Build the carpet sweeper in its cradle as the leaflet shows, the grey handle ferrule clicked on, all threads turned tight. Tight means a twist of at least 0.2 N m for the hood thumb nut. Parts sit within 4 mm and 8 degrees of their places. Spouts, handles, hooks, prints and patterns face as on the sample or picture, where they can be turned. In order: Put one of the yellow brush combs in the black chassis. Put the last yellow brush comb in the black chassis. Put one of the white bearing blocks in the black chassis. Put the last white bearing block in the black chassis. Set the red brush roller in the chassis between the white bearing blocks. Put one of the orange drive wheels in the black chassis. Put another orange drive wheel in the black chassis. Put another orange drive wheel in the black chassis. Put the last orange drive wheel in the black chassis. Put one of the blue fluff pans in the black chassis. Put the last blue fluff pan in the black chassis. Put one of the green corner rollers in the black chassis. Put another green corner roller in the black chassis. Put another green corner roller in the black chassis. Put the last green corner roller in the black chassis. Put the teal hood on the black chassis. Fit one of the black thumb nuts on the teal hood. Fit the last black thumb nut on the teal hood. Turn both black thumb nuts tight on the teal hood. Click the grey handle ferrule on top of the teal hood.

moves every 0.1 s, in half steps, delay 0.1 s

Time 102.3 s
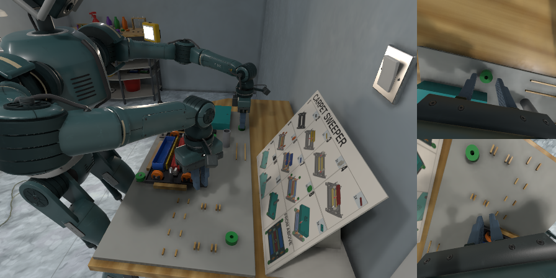C534 R492615371500600498414500449014e441544319 L533627467500600500488500401043e474566513

R440500590500534500500e530482538
R440500588499534502500e533484546
R440500588499532502500
R440500588500532500500
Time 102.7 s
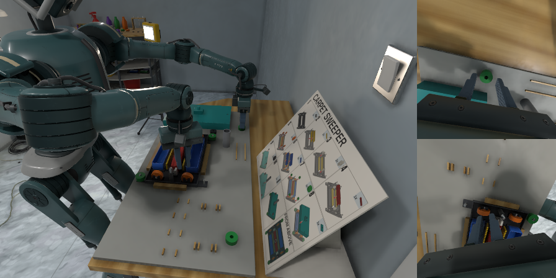C534 R479616391500600497404499471014e448540327 L533627467500600500488500401043e474565513

R442500591500532500500
R440500588500532500500
R443500587498532499500
R450504575498528499500
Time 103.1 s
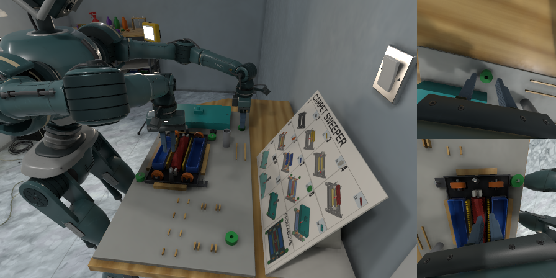C534 R466616411500600496400500495014e456539342 L533627467500600500488500401043e474565513

R461512560500522500500
R477520536502514501500
R490526513
R497520503500502500500
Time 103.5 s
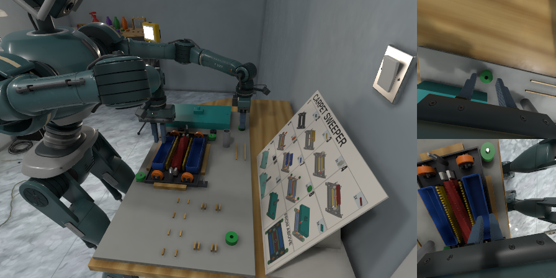C534 R457618424500600495401500511014e461540355 L533627467500600500488500401043e474565513

hold
hold
hold
hold
R500510500e501498503
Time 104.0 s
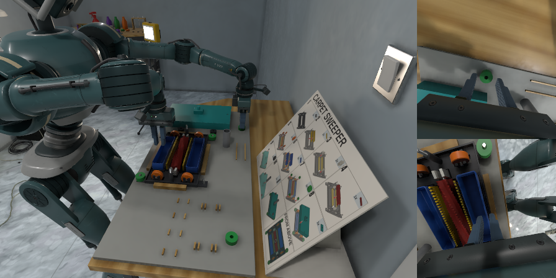C534 R457621425500600495401500512014e461541356 L533627467500600500488500401043e474565513

R500522500
R500526500
R501524498
hold
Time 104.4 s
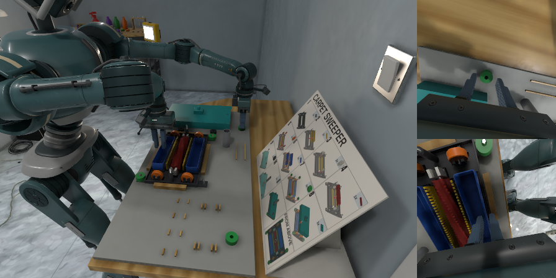C534 R457625425500600495401500512014e462542357 L533627467500600500488500401043e474565513

hold
R500500500500500500486
hold
hold
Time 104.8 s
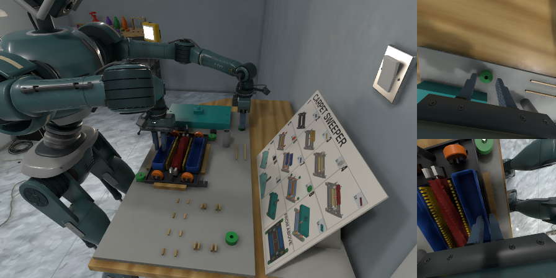C534 R457626425500600495401500512014e462543357 L533627467500600500488500401043e474565513

hold
hold
hold
hold
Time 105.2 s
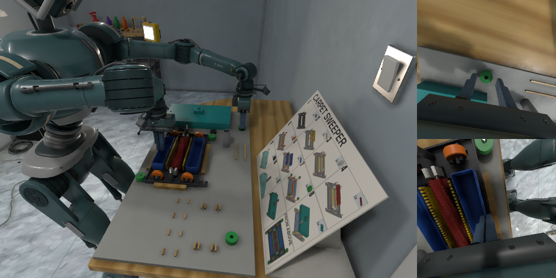C534 R457626425500600495401500512002e462543357 L533627467500600500488500401043e474565513

R499498502
R500498504
R500500504503500499500
R499504502504500500500
R498508499506500500500
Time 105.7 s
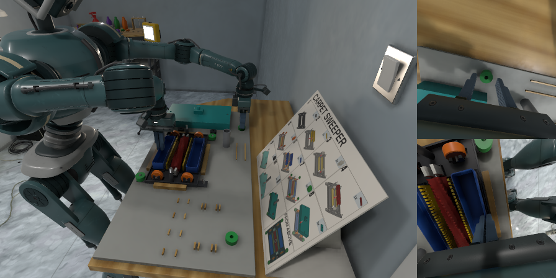C534 R457626425500600496401500512002e462543358 L533627467500600500488500401043e474565513

R498508499506500500500
hold
hold
L502510501500502500500
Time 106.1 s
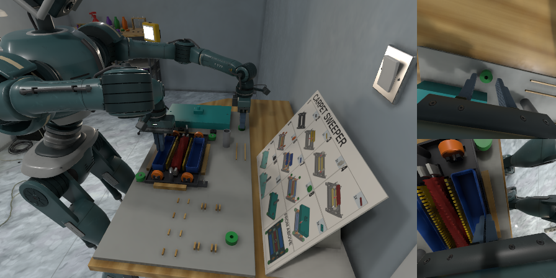C534 R457627425500600499401500512002e462544356 L533627467500600500488500401043e474565513

L502520501
L500522500
L500518500
L500510500
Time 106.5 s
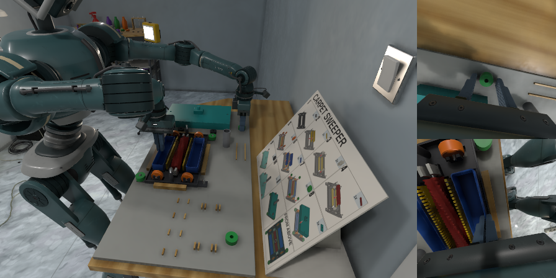C534 R457627425500600499401500512002e462544356 L533630467500600500487500401043e474567513

hold
hold
R500502500500500500512 L500500500499500502460
L500500500499500502460
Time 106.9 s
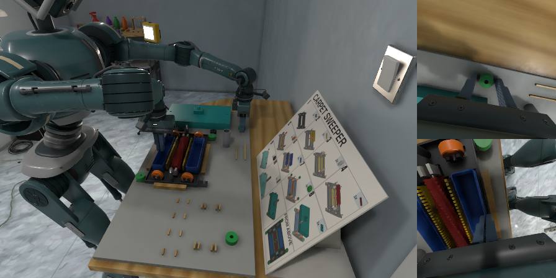C534 R457627425500600499401500512003e462544356 L533631467500600500487500401043e474567512

L500500500500500500460
L500500500500500500466
hold
hold
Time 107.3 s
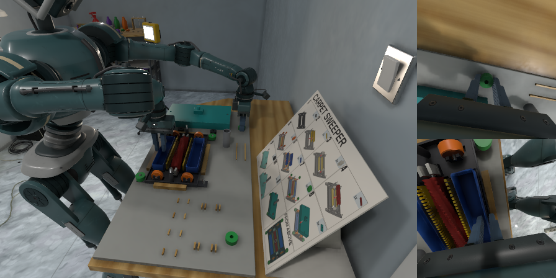C534 R457627425500600499401500512014e462544356 L533631467499600500487500401027e474567512

R500490500 L500490500
R501470498 L498468499
R510452485500494500528 L486444498
R525446465501486498500 L465426495
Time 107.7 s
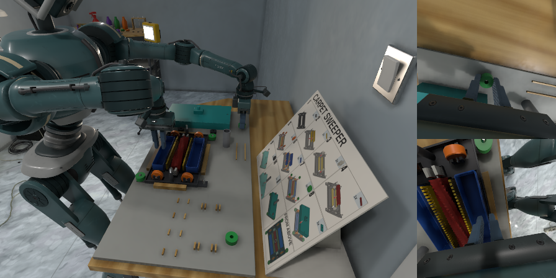C534 R457623425500600499401500512014e461543355 L533626467499600500487500401027e474566513

R539458442500480500500 L441432487
R550480425500474500500 L416456483500500500500
R556496415500470500500 L402480482
R558500411500468500500 L397494482
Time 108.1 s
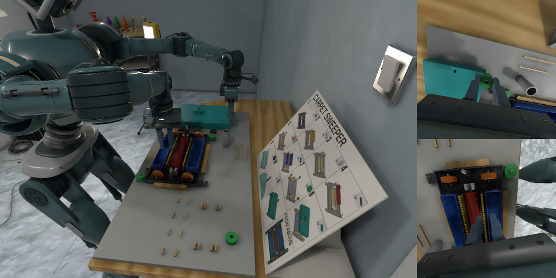C534 R466615411500600500400500495022e456539341 L518614465501600500487500401027e471561522

R558502411500468500500 L394500480
R559502414498470499500 L394502479
R559500414498470499500e465500453 L396502479
R559500414500468500500 L395502481e489498517
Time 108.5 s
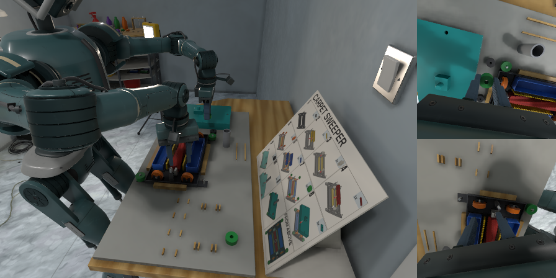C534 R479616391500600500404500472042e447541327 L495614461501600500487500401027e466561530

R559498414501468498500 L394502480
R557500413498468499500 L394500479
R558500411498468499500 L394502479
R560500412498468499500 L396504479
